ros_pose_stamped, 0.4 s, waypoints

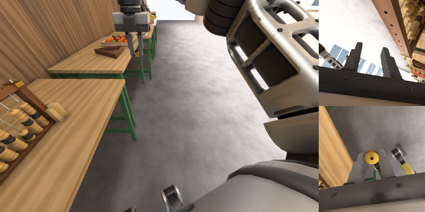R 560 -124 255, 0 0 -100, -45 -89 0, 25. L 387 392 272, 20 -81 -55, 86 41 -29, 36. Base. Head -23 44. Camera 115 -32 396, 66 -28 -70, -39 -92 0
right_pose: {position: {x: 0.5600, y: -0.1244, z: 0.2555}, orientation: {x: 0.973, y: -0.232, z: 0.000, w: 0.002}}
right_gripper: {position: 0.0247}
left_pose: {position: {x: 0.3874, y: 0.3918, z: 0.2716}, orientation: {x: 0.411, y: 0.778, z: -0.354, w: 0.317}}
left_gripper: {position: 0.0364}
base: {forward: 0.0000, left: 0.0000, turn_left: 0.000}
head: {pan: -0.401, tilt: 0.769}

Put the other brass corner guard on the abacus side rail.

right_pose: {position: {x: 0.5604, y: -0.1228, z: 0.2561}, orientation: {x: 0.973, y: -0.232, z: 0.001, w: 0.002}}
right_gripper: {position: 0.0004}
left_pose: {position: {x: 0.3863, y: 0.3929, z: 0.2714}, orientation: {x: 0.411, y: 0.778, z: -0.355, w: 0.317}}
base: {forward: 0.0258, left: 0.0027, turn_left: 0.180}
